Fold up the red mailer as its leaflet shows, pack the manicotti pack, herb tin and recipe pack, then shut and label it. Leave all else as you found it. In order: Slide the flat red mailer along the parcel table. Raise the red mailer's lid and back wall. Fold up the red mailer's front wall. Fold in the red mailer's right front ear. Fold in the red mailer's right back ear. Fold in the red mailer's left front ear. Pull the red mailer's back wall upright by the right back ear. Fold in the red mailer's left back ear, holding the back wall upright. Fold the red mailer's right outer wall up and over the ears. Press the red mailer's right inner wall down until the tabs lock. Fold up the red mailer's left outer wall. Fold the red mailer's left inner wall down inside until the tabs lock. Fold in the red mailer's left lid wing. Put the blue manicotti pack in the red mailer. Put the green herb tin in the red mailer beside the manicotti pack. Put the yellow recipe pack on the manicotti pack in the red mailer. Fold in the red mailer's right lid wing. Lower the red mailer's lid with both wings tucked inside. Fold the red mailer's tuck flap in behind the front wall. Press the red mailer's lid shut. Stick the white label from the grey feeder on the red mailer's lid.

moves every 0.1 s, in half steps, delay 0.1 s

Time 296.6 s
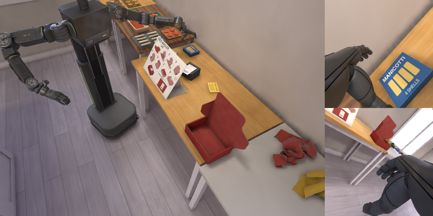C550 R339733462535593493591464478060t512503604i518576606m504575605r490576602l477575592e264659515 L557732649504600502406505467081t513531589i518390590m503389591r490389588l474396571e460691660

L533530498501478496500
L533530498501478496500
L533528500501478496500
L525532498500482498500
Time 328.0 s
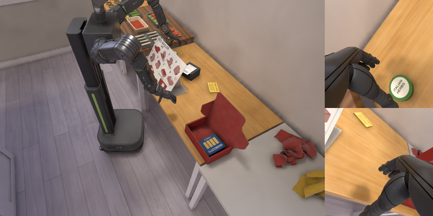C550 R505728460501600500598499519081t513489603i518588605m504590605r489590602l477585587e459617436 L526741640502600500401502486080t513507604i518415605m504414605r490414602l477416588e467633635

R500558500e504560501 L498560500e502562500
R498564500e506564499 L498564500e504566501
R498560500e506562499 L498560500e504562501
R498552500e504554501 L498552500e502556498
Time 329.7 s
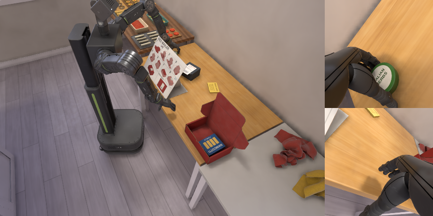C550 R505747460501600500598499519081t513489603i518588605m504590605r489590602l477585587e459635436 L525759640501600500401501486070t513504605i518421605m504421605r490422602l477421590e467650635

Lt500497499i500506500m500505500r500505500l500506502
Lt500495500i500506500m500505500r500505500l500508501
Lt500494500i500505500m500505500r500505500
Lt500494500i500506500m500505500r500505500l500504500
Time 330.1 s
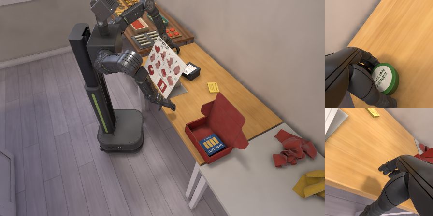C550 R505747460501600500598499519081t513489603i518588605m504590605r489590602l477585587e459635436 L526759640502600500401502486061t513500604i518427605m504427605r490428602l477430592e467650635

Lt500494500i500506500m500505500r500505500l500504500
Lt500494500i500505500m500505500r500505500l500504500
Lt500499500i500499500m500505500r500505500l500504500
Lt500493500i500503500m500501500l500501500
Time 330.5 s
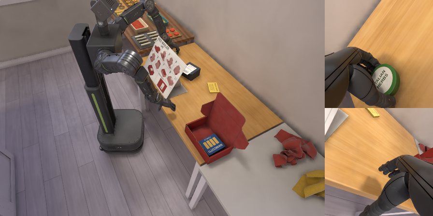C550 R505747460501600500598499519081t513489603i518588605m504590605r489590602l477585587e459635436 L526759640502600500401502486055t513498604i518430605m504431605r490434602l477434592e467650635

Lt500486500i500507500m500502500
Lt501479499i500511499m500504499
hold
Lt501479499i499512499m500507499r499501500l500501500
hold
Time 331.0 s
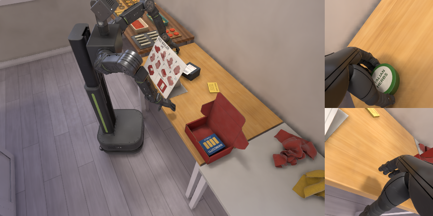C550 R505747460501600500598499519081t513489603i518588605m504590605r489590602l477585587e459635436 L525759640501600500401501486053t513496604i518430605m504431605r490436602l477434592e467650635

hold
R498496500 L498498500
R498486500e502488500 L498488500e502490498
R498470500e502472500 L498470500e502474498
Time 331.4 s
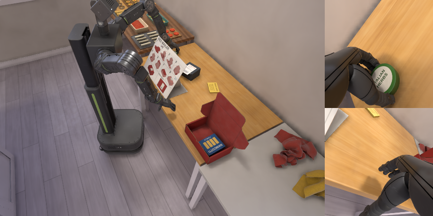C550 R505747460501600500598499519081t513489603i518588605m504590605r489590602l477585587e459634436 L525759640501600500401501486052t513495605i518430605m503431605r489436602l477435592e467650635

R498450500e502454502 L498450500e500454498
R498438500e497442504 L498436500e498442498
R498436500e497440504 L498436500e498442498
R498442500e500446502 L498442500e500446498
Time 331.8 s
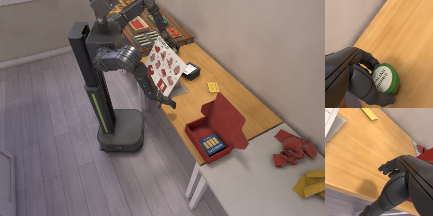C550 R505738460501600500598499519081t513489603i518588605m504590605r489590602l477585587e458625436 L525751640502600500401502486052t513495605i518430605m503431605r489436602l477435592e467641635

R498448500e502450500 L498446500e502450498
R498458500e508458499 L498456498e504458499
R498472500e509474497 L498472498e506474501
Re508490499 Le504490501
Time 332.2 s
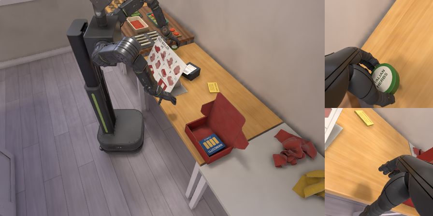C550 R505729460501600500598499519081t513489603i518588605m504590605r489590602l477585587e459617436 L525742640501600500401502486052t513495605i518430605m503431605r489436602l477435592e467633635

hold
hold
R498498500
hold
L496496501
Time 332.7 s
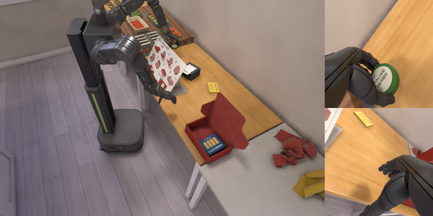C550 R505729460501600500598499519081t513489603i518588605m504590605r489590602l477585587e459617436 L525742640502600500401502486052t513495605i518430605m503431605r489436602l477435592e467632635

L474472512500504500500
L443442524500506500500
L417420534500510500500
L402416539500512500500
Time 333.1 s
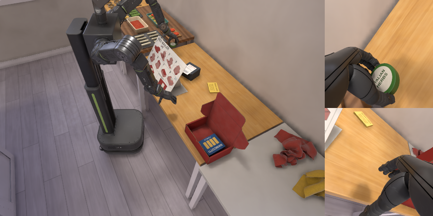C550 R505729460501600500598499519081t513489603i518588605m504590605r489590602l477585587e459617436 L518734644502600501401502489052t513495605i518430605m503431605r489436602l477435592e459625640

L391432542500512502500
L382454544500514502500
L376476545500514502500
L374490545500516502500
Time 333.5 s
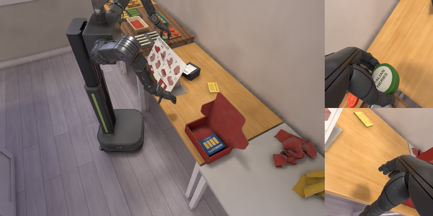C550 R505729460501600500598499519081t513489603i518588605m504590605r489590602l477585587e459617436 L499725651502600500400502497052t513495605i518430605m503431605r489436602l477435592e436618650

L377498543500516502500
L381500540500514502500
L387500539500512502500
L390500535499512504500e337556514
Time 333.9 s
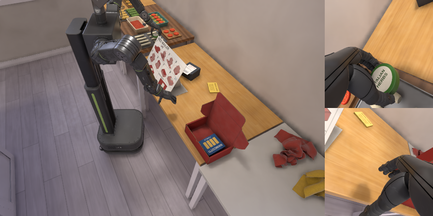C550 R505729460501600500598499519081t513489603i518588605m504590605r489590602l477585587e459617436 L479724659502600500400502505052t513495605i518430605m503431605r489437602l477435592e408623658

L392502538499514504500e344560499
L385502538499514504500e353558482
L385502538500514502500t500481498i500513499e363552470
L414500527500510502500
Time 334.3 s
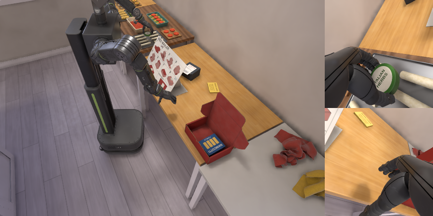C550 R505729460501600500598499519081t513489603i518588605m504590605r489590602l477585587e459617436 L460725665501600500401501513052t513495605i518430605m503431605r489437602l477435592e382633656

hold
L483500503
hold
hold
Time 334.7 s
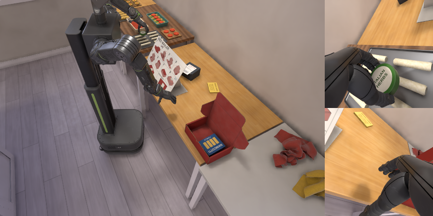C550 R505729460501600500598499519081t513489603i518588605m504590605r489590602l477585587e459617436 L454725667500600500401500515052t512495604i518430605m503431605r489437602l477435592e376636654

hold
hold
hold
L496498497
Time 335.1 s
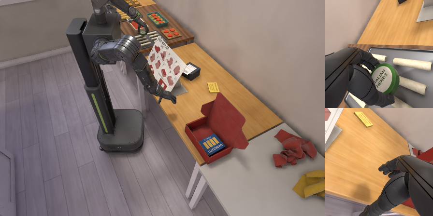C550 R505729460501600500598499519081t513489603i518588605m504590605r489590602l477585587e459617436 L454725667500600500401500515052t512495604i518430605m503431605r489437602l477435592e376636654

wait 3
R496498499
R494496501504498499500 Lt502481499i499513499
R491490505512496500500e480502478
R486482510520492502500e462502463
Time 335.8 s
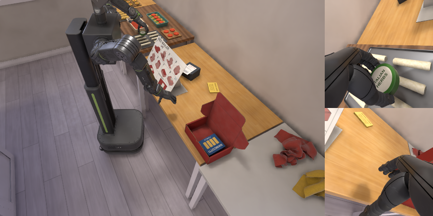C550 R505728461501600501598498520081t513489603i518588605m504590605r489590602l477585587e458617435 L454725667500600500401500515052t512495604i518430605m503431605r489437602l477435592e376636654

R478474512528488505500e444506449
R467472514531484508500e426518436
R457472515532482512500e410532425
R449478513528480513500e400550421
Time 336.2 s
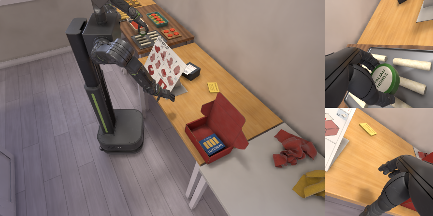C550 R501724464498598517596498527081t513489603i518588605m504590605r489590602l477585587e447619425 L454725667500600500401500515052t513495605i518430606m503431605r489437602l477435592e376636654

R444488508520478516500e396570421
R447502501510478514500e399590427
R459516493498482512500e406608434
R478526488486490508500e426626450
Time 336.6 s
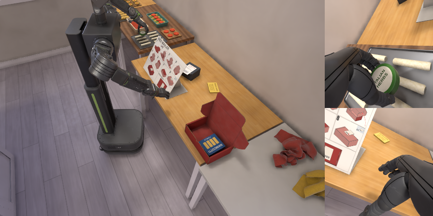C550 R491722465486595527592502538081t513489603i518588605m504590605r489590602l477585587e429633412 L454725667500600500401500515052t513495605i518430606m503431605r489437602l477435592e376636654

R500530486477498502500e444630464
R523528484472508495500e465632480
R542522483472516489500e477626490
R553512485473522483500e492614501
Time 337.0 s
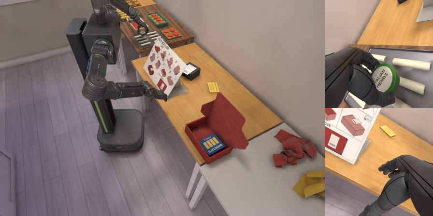C550 R492727463485598515592508538081t513489603i518588605m504590605r489590602l477585587e421655407 L454725667500600500401500515052t513495605i518430606m503431605r489437602l477435592e376635654

R559502488475526479500e503596507
R554494493479524480500e510578510
R545490496485520483500e514558511
R529490497490514488500
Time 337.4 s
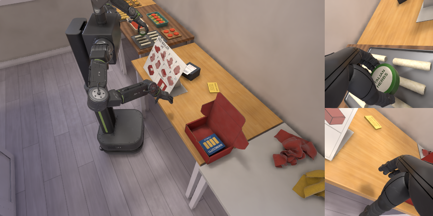C550 R502728461497600503597502524081t513489603i518588605m504590605r489590602l477585587e422670408 L454725667500600500401500515052t513495605i518430606m503431605r489437602l477435592e376636654

R514494499
hold
R498500500500500498500
hold
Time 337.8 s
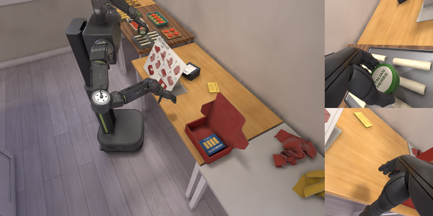C550 R505727460501600500598499519081t513489603i518588605m504590605r489590602l477585587e423673409 L454725667500600500401500515052t513495605i518430606m503431605r489437602l477435592e376636654

hold
hold
B500496505
B500489515
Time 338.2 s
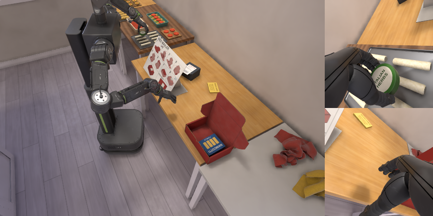C550 R505727460502600500598498519081t513489603i518588605m504590605r489590602l477585587e423672409 L454725667500600500401500515052t513495605i518430606m503431605r489437602l477435592e375636654

B500480527
B501472538
B502463548
B502456558
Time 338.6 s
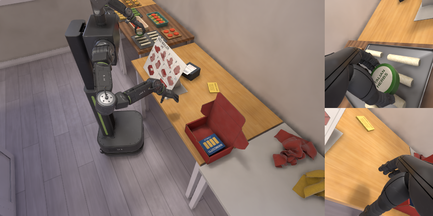C550 R511727461502600500596498528081t513489603i518588605m504590605r489590602l477585587e437672401 L442725663500600500400500507052t513495605i518430606m503431605r489437602l477435592e364635640

B503451566
R500500498 B503447573
B504443577
B504440580
